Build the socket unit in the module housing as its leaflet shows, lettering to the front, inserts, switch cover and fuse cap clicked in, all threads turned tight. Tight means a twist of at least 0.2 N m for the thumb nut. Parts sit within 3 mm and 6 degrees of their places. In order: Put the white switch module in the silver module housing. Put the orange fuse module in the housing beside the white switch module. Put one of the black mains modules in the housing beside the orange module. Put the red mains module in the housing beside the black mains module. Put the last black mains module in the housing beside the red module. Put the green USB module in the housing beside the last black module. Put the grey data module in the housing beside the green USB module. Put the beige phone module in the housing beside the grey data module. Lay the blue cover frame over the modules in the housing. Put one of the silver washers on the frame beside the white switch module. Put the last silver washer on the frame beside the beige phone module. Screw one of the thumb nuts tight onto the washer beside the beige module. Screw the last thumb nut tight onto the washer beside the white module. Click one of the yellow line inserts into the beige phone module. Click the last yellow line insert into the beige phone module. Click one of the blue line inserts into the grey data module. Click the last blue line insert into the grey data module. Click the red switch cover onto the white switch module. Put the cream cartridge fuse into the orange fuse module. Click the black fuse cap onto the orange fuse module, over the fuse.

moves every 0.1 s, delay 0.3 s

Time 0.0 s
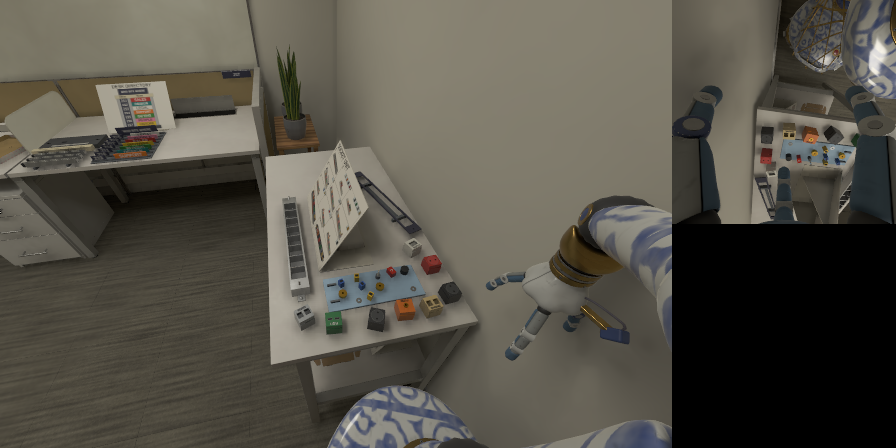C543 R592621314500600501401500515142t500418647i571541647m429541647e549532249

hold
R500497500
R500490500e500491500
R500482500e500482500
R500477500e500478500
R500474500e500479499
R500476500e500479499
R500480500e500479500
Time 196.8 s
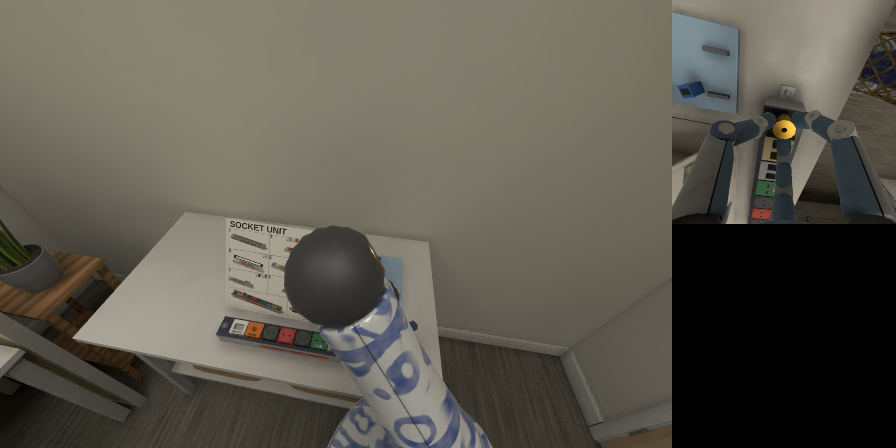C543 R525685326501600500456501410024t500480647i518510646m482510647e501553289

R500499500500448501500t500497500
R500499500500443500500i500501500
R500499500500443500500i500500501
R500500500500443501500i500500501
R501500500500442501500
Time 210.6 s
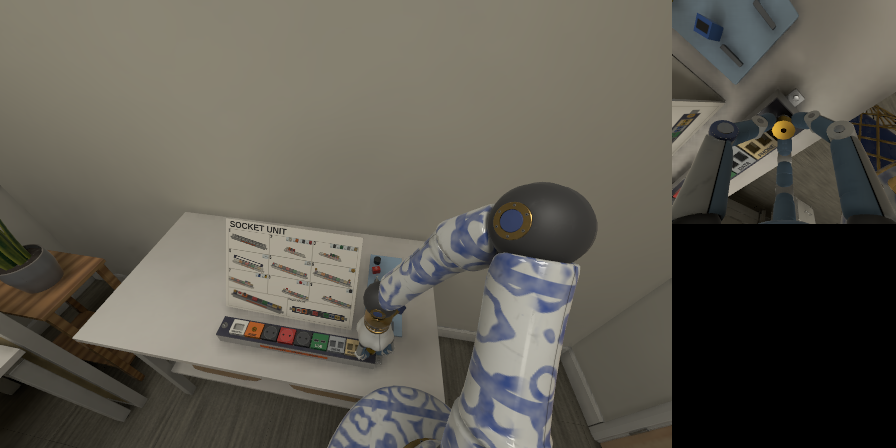C543 R525686325501600500512500401022t500481646i517509646m485510646e557551305

R500499500500556500500t500516493i479491488
R500499500500557500500
R500499500500557499500
R500499500500557499500
R500499500500558500500
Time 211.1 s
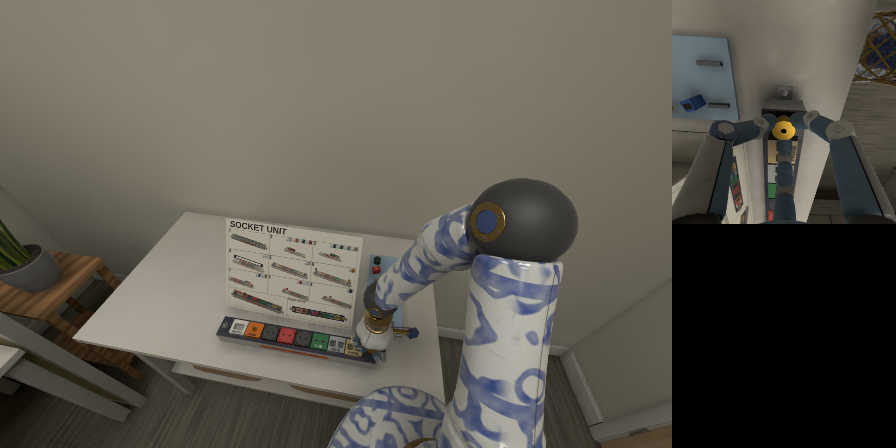C543 R525686325501600500433501426020t500482646i516508646m485510646e550549303

R500499500500557500500
R500499501500557500500i478491488m520485486
R500499501500557500500
R500499500500557500500
R500499500500557499500
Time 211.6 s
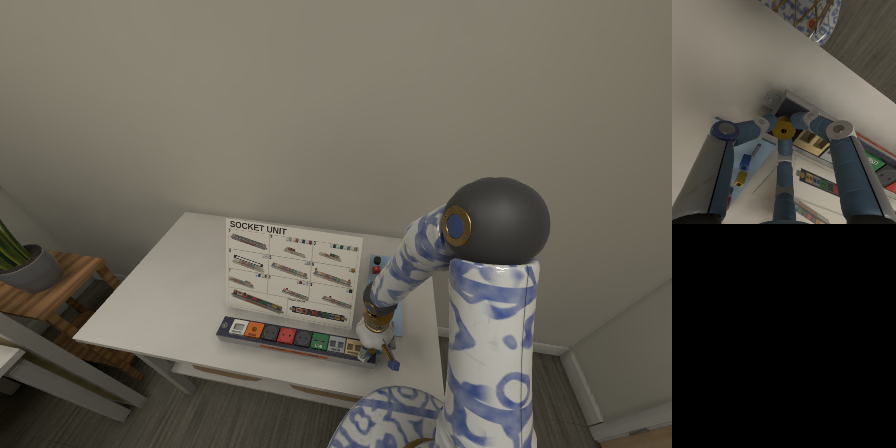C543 R525686326501600499403501525020t500483646i516508646m485510646e542547301

R500499500500557499500
R501499500500557500500
R501499500500557500500
R501499500500557500500t500516492i478492488
R500499500501557499500
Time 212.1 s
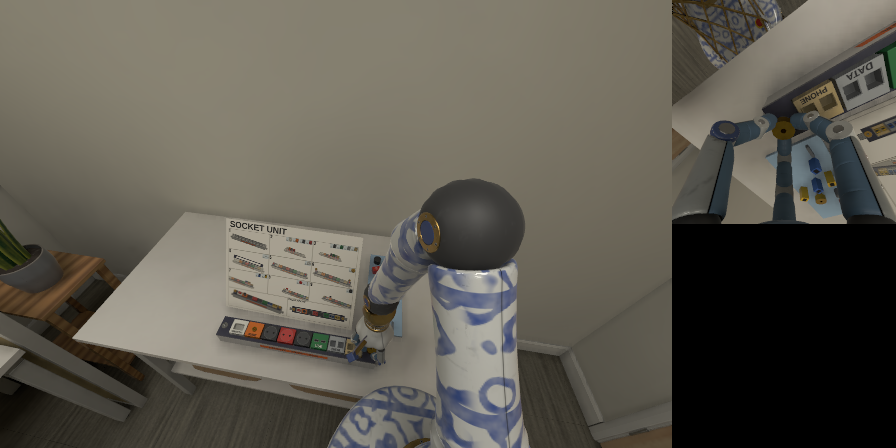C543 R525686326499600498488502599020t500482646i516508646m485510646e534547299

R500499500500557499500
R500499499500557500500
R501499499500556500500
R500499499500556499500
R500499499500557499500
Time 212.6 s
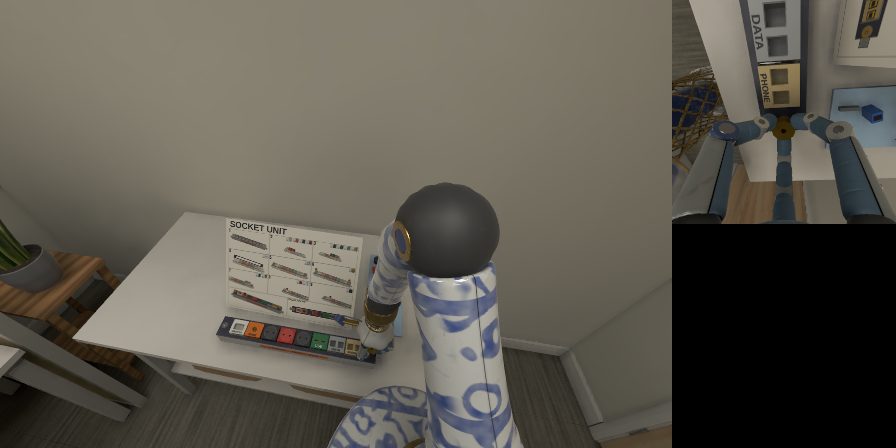C543 R525686326499600499576501565020t500483646i515509646m484510646e528547298

R500499499500557499500
R500499499500557499500
R500499499500557499500m520483486
R499499499500557499500i477493487m519482486
R499499500500557499500i477494487m516480487
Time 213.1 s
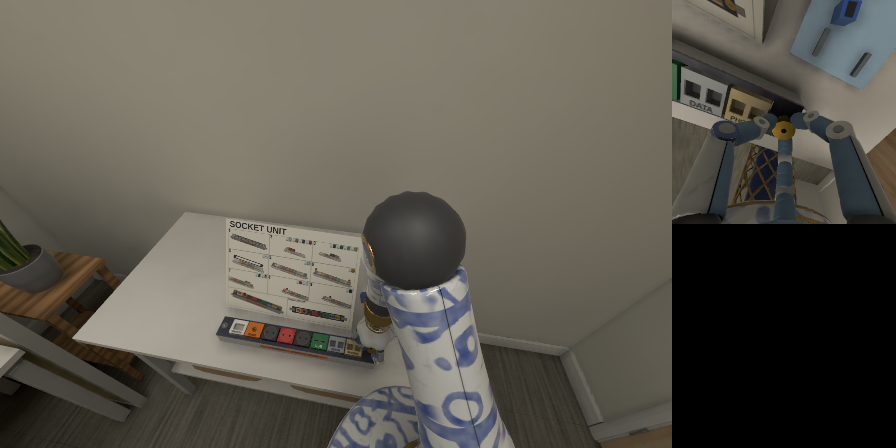C543 R525686326499600501593501464020t500483646i516508646m485511646e520547295

R500499500500558499500
R500499500500558499500i476494487m513477488
R500500500500555499500
R499499500500543500500t500517491i476497488m510473487
R498499501500529500500i478501490m509471487
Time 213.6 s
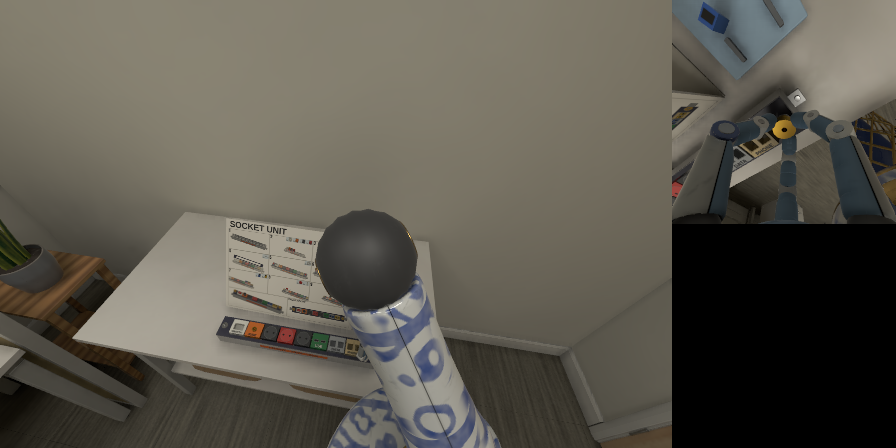C543 R525686326501600501512501401020t500482646i517507646m490514645e508550292

R498499501500515500500i477504490m507469487
Rt501517491i475506489
Rt501516491i474508489
hold
Rt501512494i479503492m511480490
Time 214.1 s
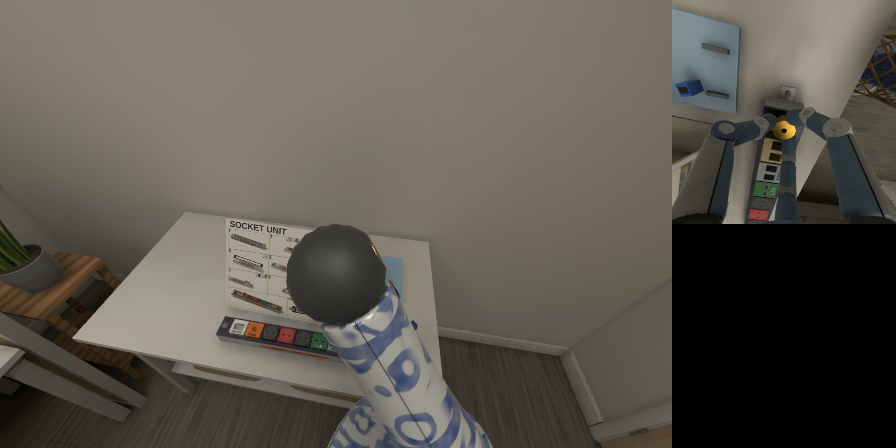C543 R525686326501600501456501410019t500482646i517501645m489514646e501553290

R499499500t500504499i494500498m504494498
R499498500500499500500t500499500i501500500m500501500
R499497500500496500500t500499500i501501500m499500500
R500495500500492500500t500498500i500502500m497500500
R500493499499486500500t500498500i500502500m497500500
R500491499499481500500t500495500i502505500m494501500
R501490500500487500500i502507500m494500500
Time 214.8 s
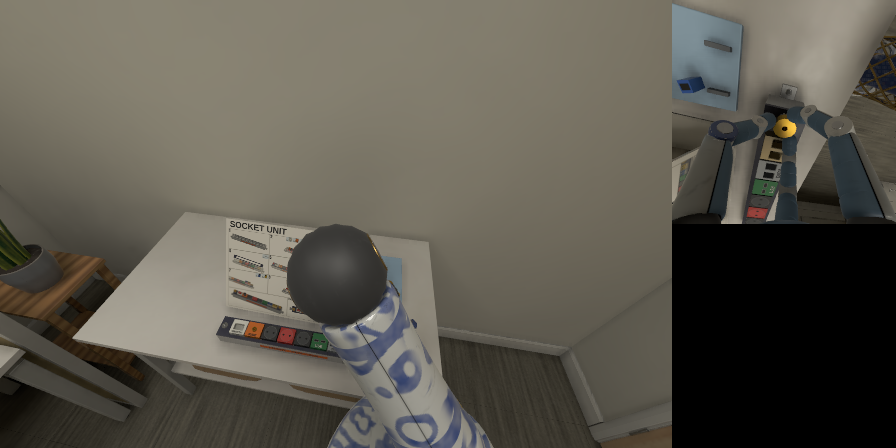C543 R525685326501600501460501408024t500481646i521501646m488515646e501553289

R501490500i501507500m494498500
R500494499i500506500
hold
hold
hold
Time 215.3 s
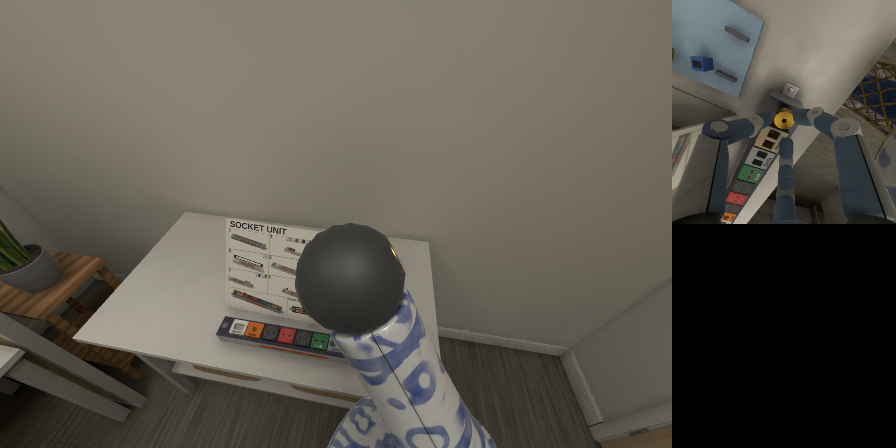C543 R525680326501600500478501402032t500476646i522509646m480514646e504549286

R501493503500496500500t500497500i502502500m498500500
R503486508500491500500
R506486516500481500500t500498500
R509489524499471500500
R512493531499463500500
R513496534500458500500
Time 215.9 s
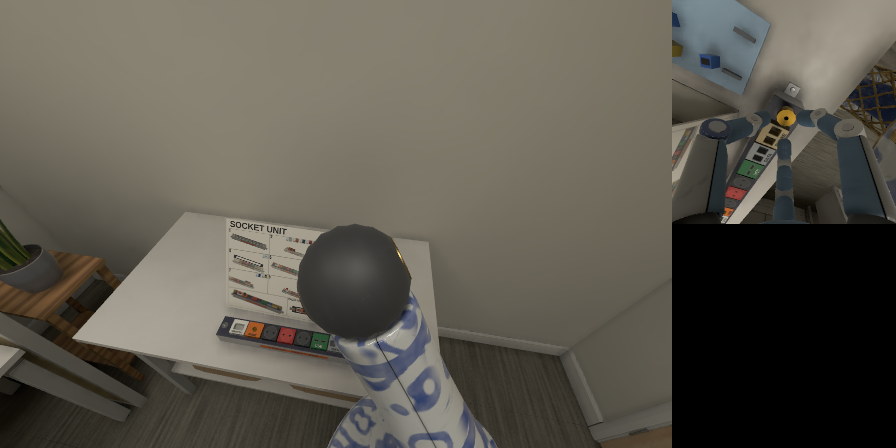C543 R526676329501600500488501401037t500473646i523513646m478513646e506548285

R513497535500457500500
R513498536500457501500
R514499535500457501500
R514499535500456501500
R513499535501457501500
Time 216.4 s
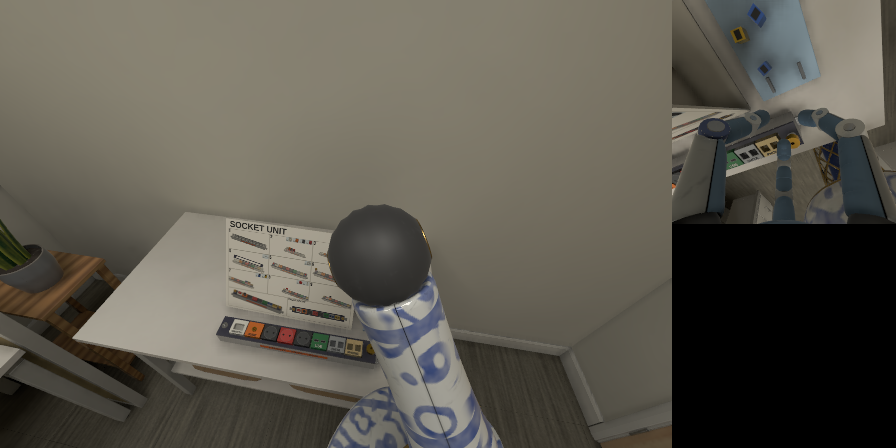C543 R532673344501600500552499414038t500473646i523513646m477513646e512549293

R514499536501457501500
R514499536501457501500
R514501535500457500500
R513506535500457500500
R513512534501458501500
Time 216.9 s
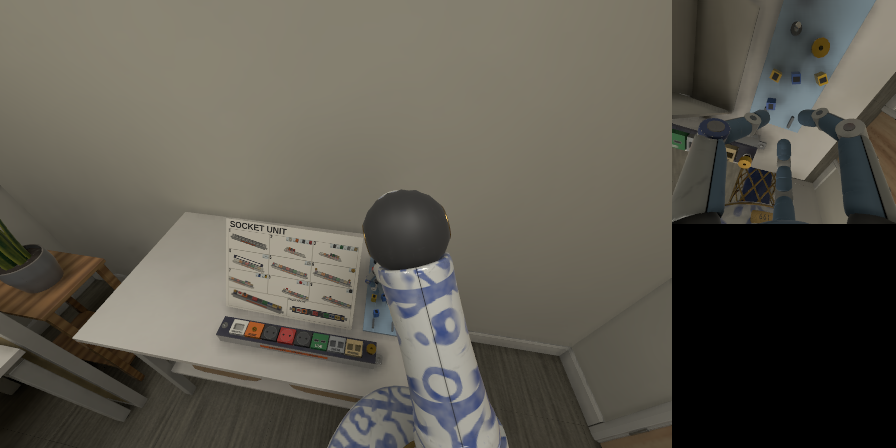C543 R539673363501600499598499480038t500473646i523513646m477513646e522555306

R512524528501465501500
R508533521501474501500
R504529512501486501500
R501520504501495500500
R500510499
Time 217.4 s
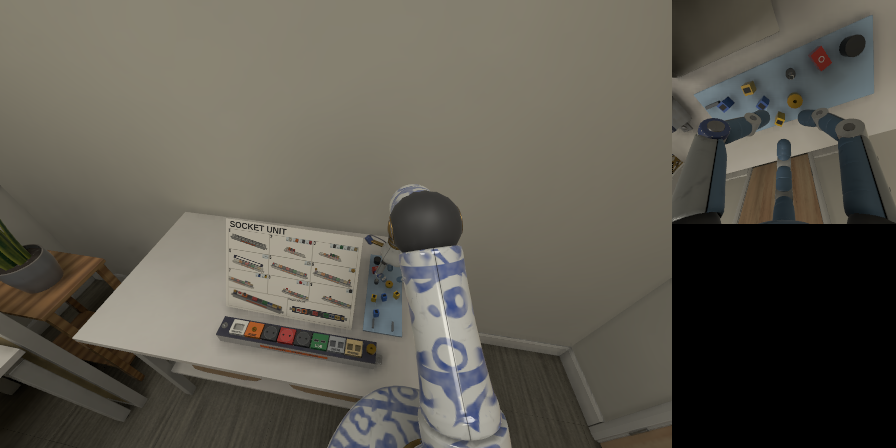C543 R546679381501600499584500554038t500473646i523513646m477513646e532565319

R499505499
hold
R500500500
hold
hold
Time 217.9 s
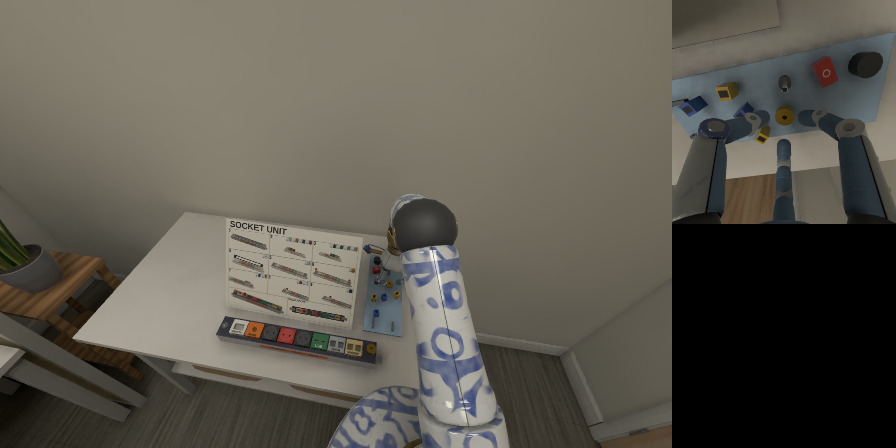C543 R547689384500600500577500564038t500473646i523513646m477513646e534572324

hold
R500506501t500505500i497498500m504498500
R500512501
R501514501t500505500i497498500
R500512500t500505500i497498500m504498500
R500506500t500505500i497498500m504498500
R500502500t500505500i497498500m504498500
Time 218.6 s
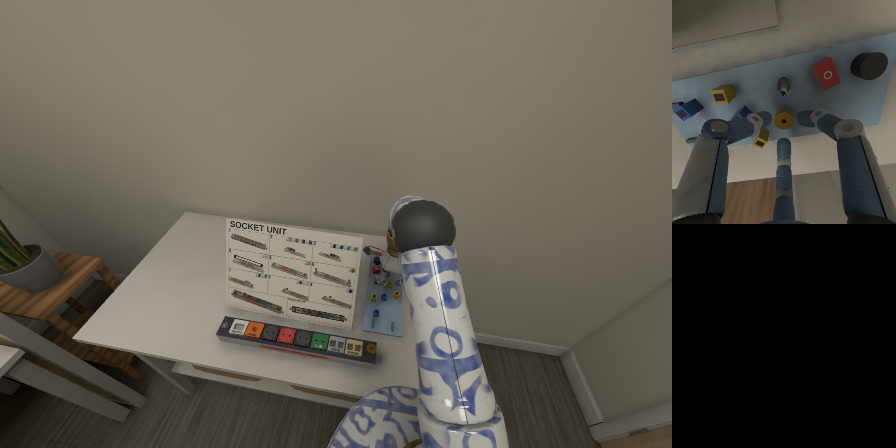C543 R547692385500600500577500564032t500477646i522512646m480512646e534574325

Rt500499500i497498500m499500500
Rt500499500i496498501m499500500
Rt500504498i498499499m504497498
Rt500509497i493496496m509494496
Rt500509497i491495495m511494495
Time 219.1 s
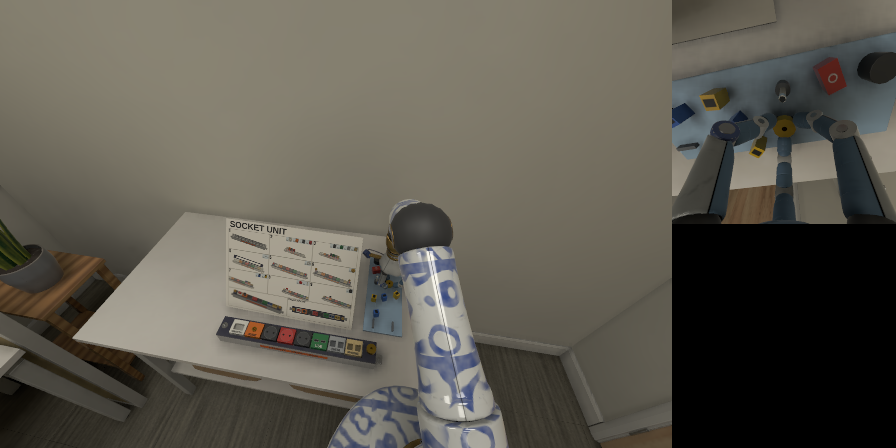C543 R547695385500600500577500564024t500481647i518510646m483511647e535576327

R500497500
R500493500m511494495
R500487498500499500500t500508497m511493495
R501482494500496500500
R504476482500487500500i491496496
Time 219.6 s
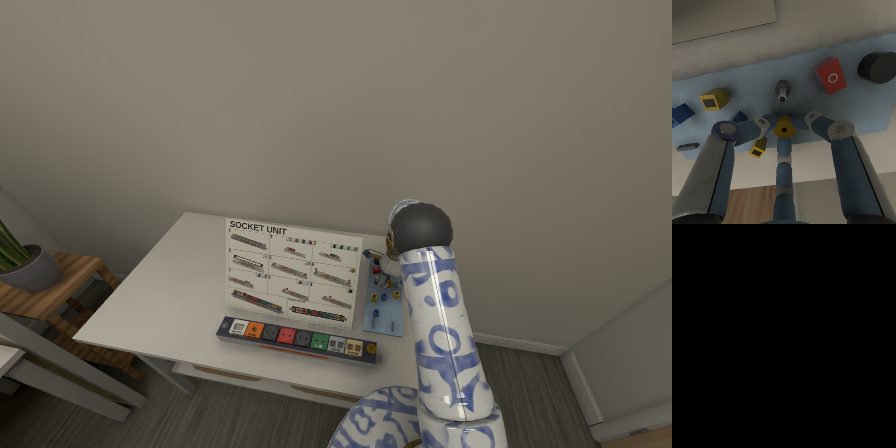C543 R547694385500600500577500564021t500483646i516509646m483510646e535576326

R508473467499477500500t500508496
R511475453499466500500t500509496i490495495m512492494
R513481443499459501500t500510495i489494494m514491493
R510486441499455501500i488494494
R506488445499454500500
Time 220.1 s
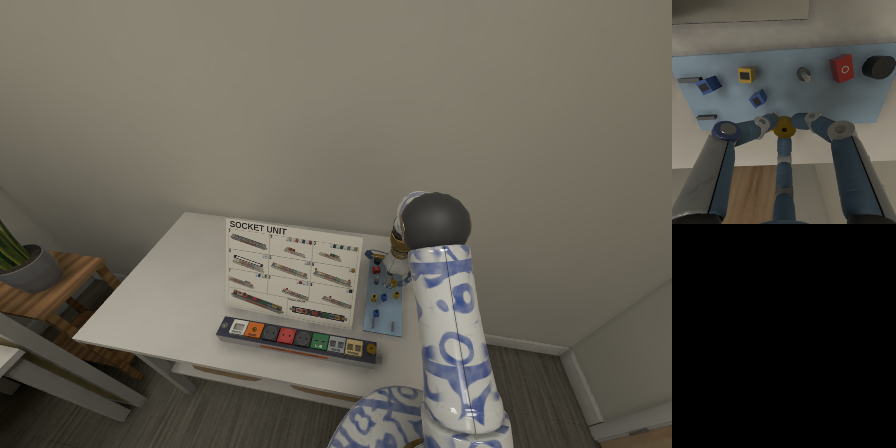C543 R549684377501600500563499577021t500483647i516509646m484510646e537564319

R496490453498454500500m515491492
R486493462498455500500
R476494472499455500500
R469495479499455500500
R462496485499455500500
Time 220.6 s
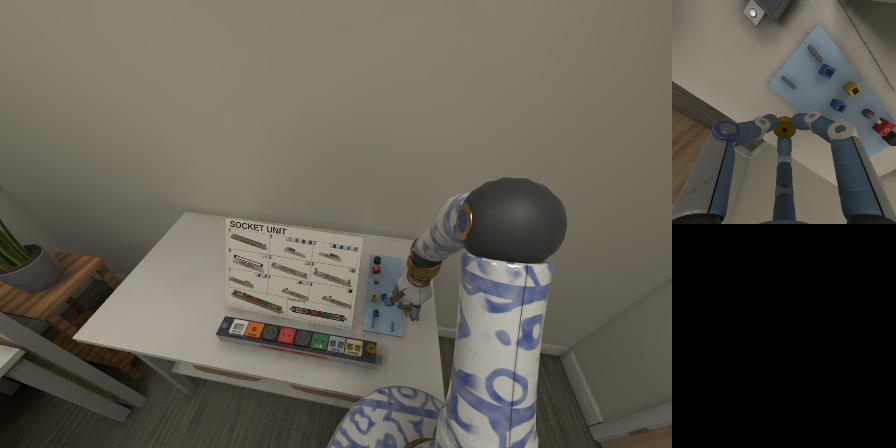C543 R552676348500600501487499599021t500483646i516509646m484510646e547547301

R456497491499455500500
R451498496499455500500
R447499500499456500500
R443499503499456501500
R442499504499455501500e483509511
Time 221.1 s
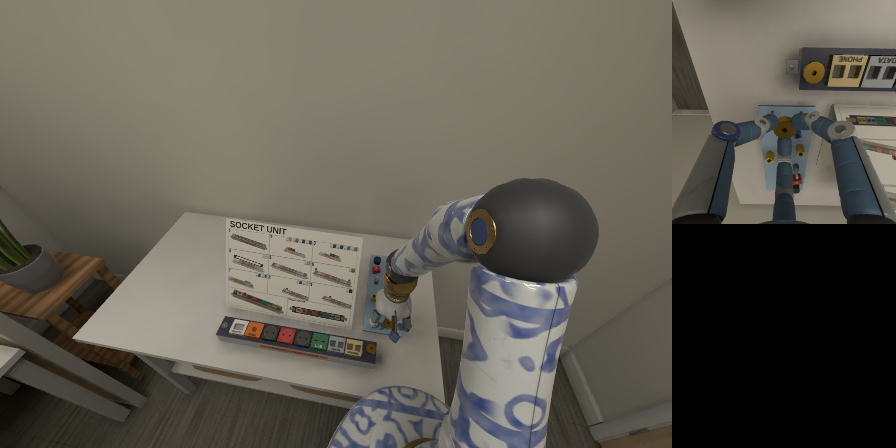C543 R534674338501600501417500555021t500483646i516509646m484510646e544543294

R442499504500455501500
R442499504500456501500
R442499504500456501500i489495495
R442499504500456501500
R441499504500456501500
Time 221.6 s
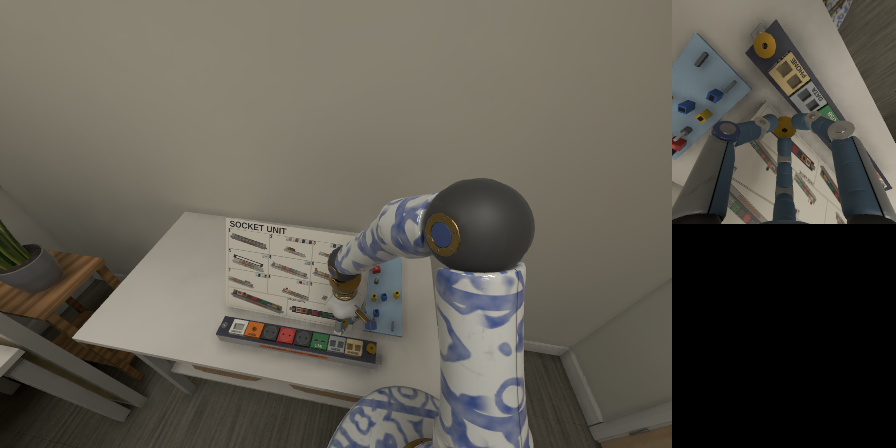C543 R503673338501600500404501473021t500483646i516509646m484510646e535546299

R442499504500456501500
R442499504501456501500
R441499504501456501500
R441499504500456501500
R441499504500455501500
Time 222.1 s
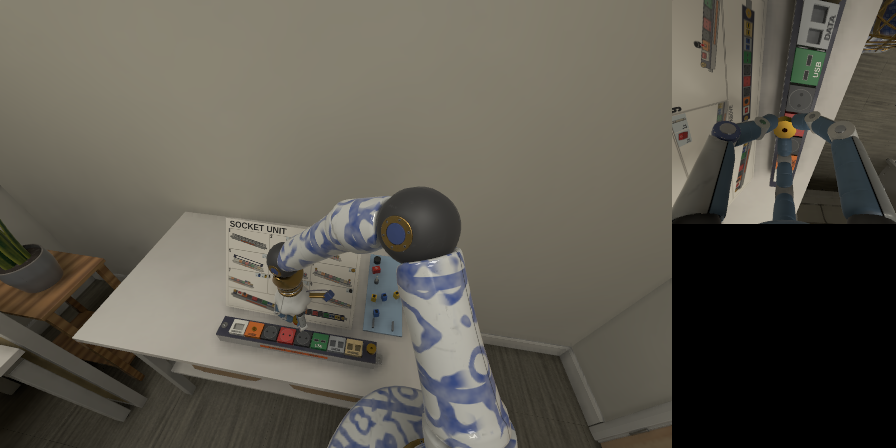C543 R471673340501600499456499410021t500484646i516510646m484510646e524557310

R442500504501456501500
R442501504501456501500
R445505504501459501500
R453508503501465501500
R469511502501476501500m516492491
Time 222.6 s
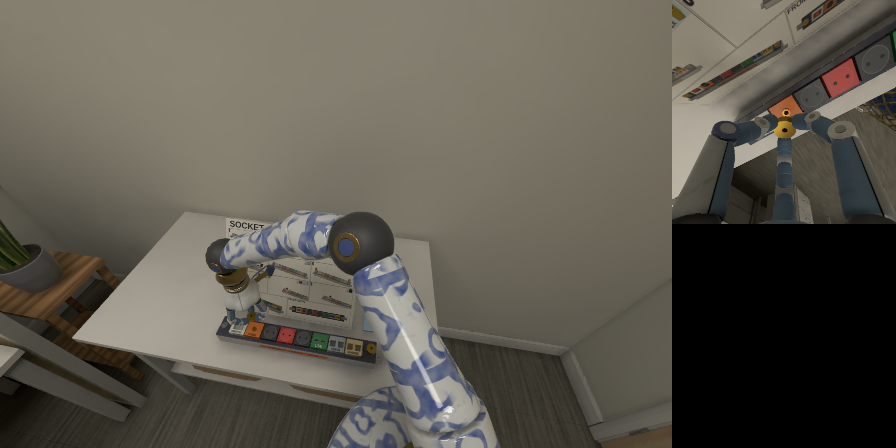C543 R436672342501600499546499411021t500484646i516510646m484510646e504580318

R484512501501488501500
R494507501501495501500
R498503500
hold
hold
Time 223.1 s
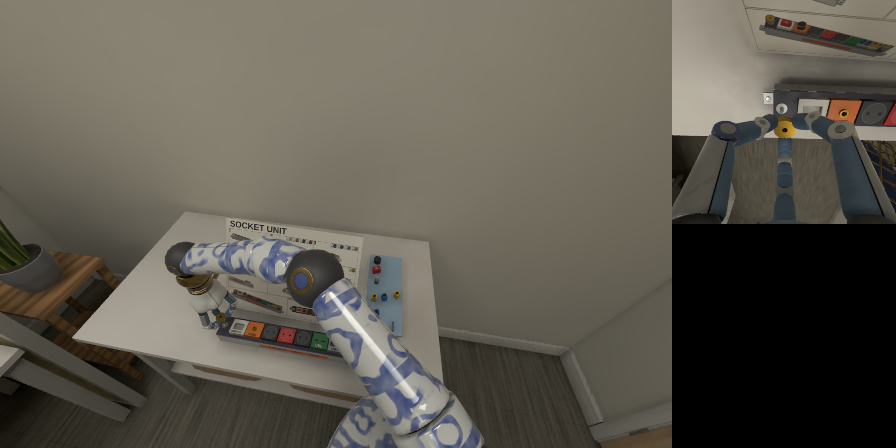C543 R419677343500600499581499441021t500484646i516509646m484511646e492593316

hold
hold
hold
R500505501499500501500i488496495m515491492
R501511502497500501500
R501511502
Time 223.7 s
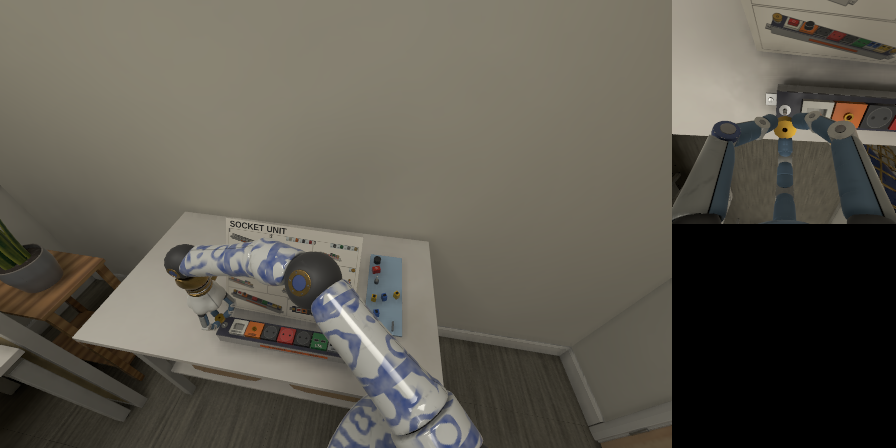C543 R418678343500600500581500442021t500484646i516509646m484511646e491594316

R500508500
R500506499
R500505500
R500505500
R500504499
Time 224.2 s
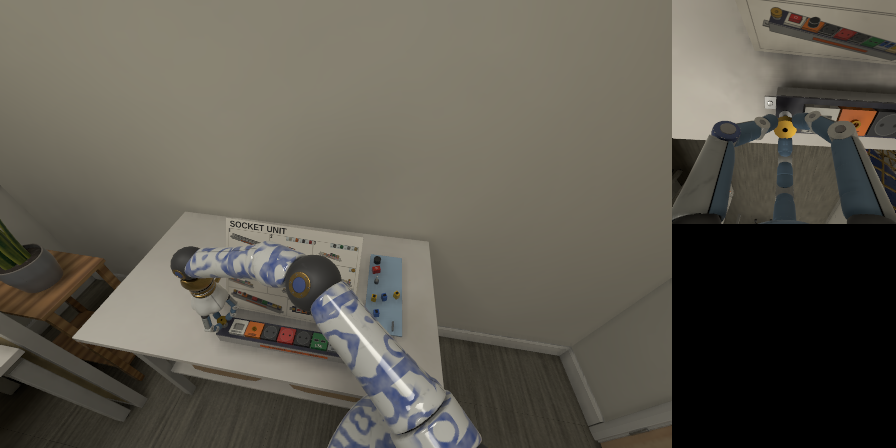C543 R418683344499600497581499442021t500484646i516510646m484511646e491597317

R500503500
hold
R500501500
hold
hold
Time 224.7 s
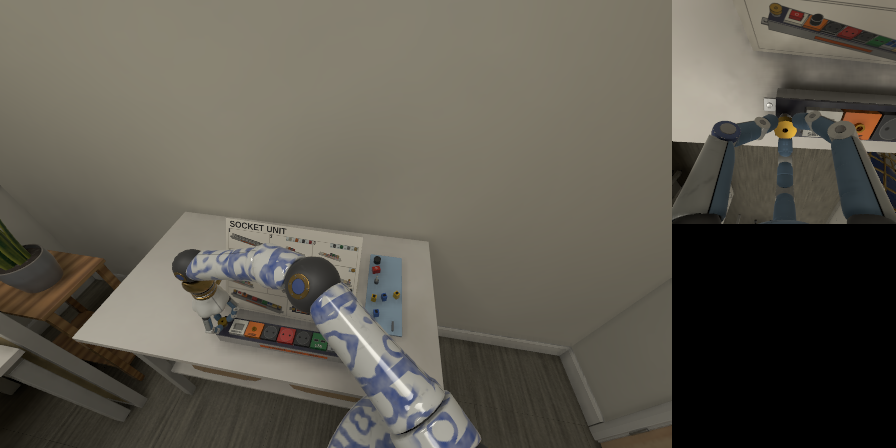C543 R418684344499600497581499442021t500484646i516510646m484511646e491598317

R501501500500512500500
R501501500500525500500
R501502500500539500500
R501501500500549500500t501509496i488497495m515490492
R502501500500554500500
R502502499500556500500
R502501499500556500500
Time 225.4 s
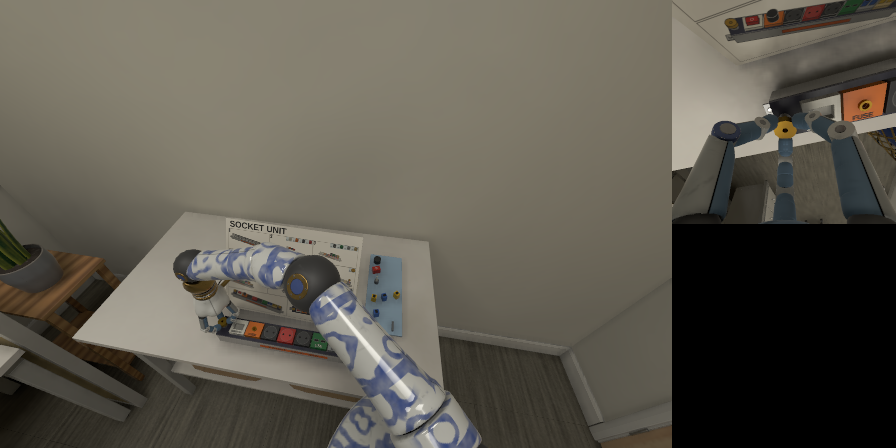C543 R418684344498600498540499408021t500484646i517510646m485511646e491595316

R502501499500556500500
R502502499500555499500
R501502499500555499500
R501501499500556499500
R501501499500556500500
